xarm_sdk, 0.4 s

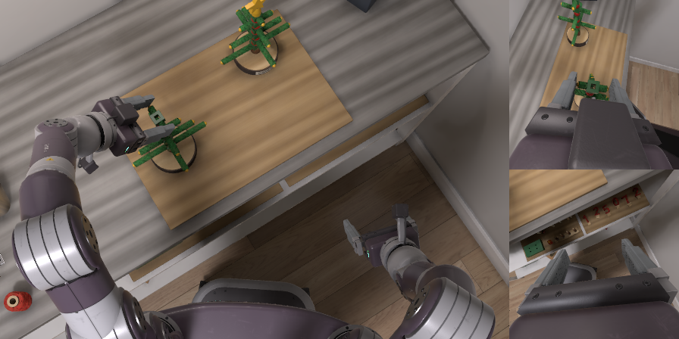R 332 -228 971, 56 21 -80, 35 -94 0, 94. L 488 212 1085, 46 -58 -67, -78 -63 1, 61. Base. Camera 148 8 2163, 22 1 -97, 7 -100 1
right.set_servo_cartesian([331.5, -227.7, 970.7, 179.8, -36.6, 20.6])
right.set_gripper_position(850)
left.set_servo_cartesian([488.2, 212.3, 1085.3, 179.2, -47.8, -50.3])
left.set_gripper_position(548)
base.move(0.0, 0.0, 0.0)

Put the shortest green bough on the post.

right.set_servo_cartesian([331.9, -227.5, 970.6, 179.8, -36.6, 20.6])
left.set_servo_cartesian([488.6, 211.9, 1066.2, 179.2, -47.8, -53.5])
left.set_gripper_position(458)
base.move(0.0, -0.1, 0.0)
